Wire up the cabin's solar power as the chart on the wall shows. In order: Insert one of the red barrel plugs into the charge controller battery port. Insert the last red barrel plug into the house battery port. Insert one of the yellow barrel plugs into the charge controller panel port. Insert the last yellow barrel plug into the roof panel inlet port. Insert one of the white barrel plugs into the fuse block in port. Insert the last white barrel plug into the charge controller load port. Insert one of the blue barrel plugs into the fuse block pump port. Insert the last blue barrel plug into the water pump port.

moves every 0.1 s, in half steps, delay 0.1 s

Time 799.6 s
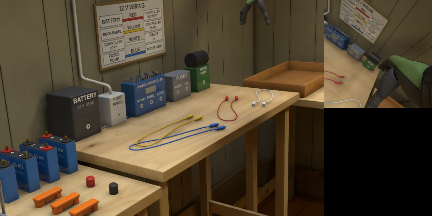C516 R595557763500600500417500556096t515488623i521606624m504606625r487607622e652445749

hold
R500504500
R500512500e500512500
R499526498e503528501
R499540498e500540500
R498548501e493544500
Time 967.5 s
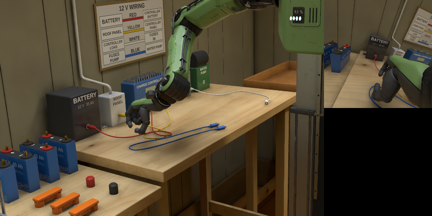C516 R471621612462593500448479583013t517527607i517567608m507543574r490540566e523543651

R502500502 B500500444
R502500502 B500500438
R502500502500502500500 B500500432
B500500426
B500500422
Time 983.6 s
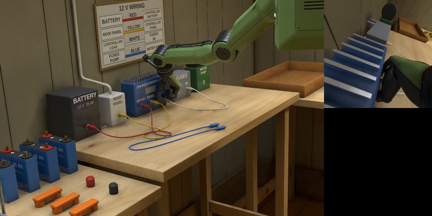C516 R494629724468595500565522572013t517527606i518566608m506543571r490542562e553566662

R508480496503500497500i500501500r500499504
R521464493505502494500m500500501r500499502
R542458480509500489500
R563460463513494484500m500500501
R582472446513486480500
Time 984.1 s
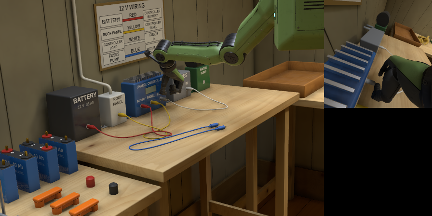C516 R502621720475597506566512574013t517527606i518567608m506544574r490540566e564572664

R597486434513480477500
R600496429509472473500
R602502428507466469500
R600506427502460468500
R600506427499458466500
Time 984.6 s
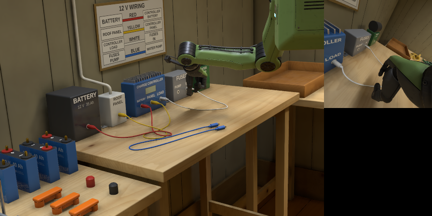C516 R527619704494599511547493588013t517527606i518567608m506543574r490540566e588578665

R600508427496458466500
R599508428494460467500
R594508432493466471500
R585506440493474477500
R566506450494482485500
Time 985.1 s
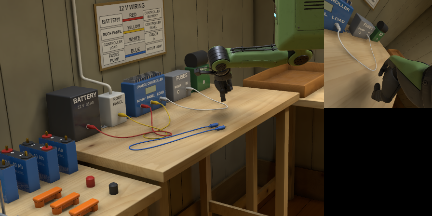C516 R556620684519598510509488599013t517527606i518567608m506543574r490540566e618572666

R544504464495490491500
R522504482
hold
R500502497
hold
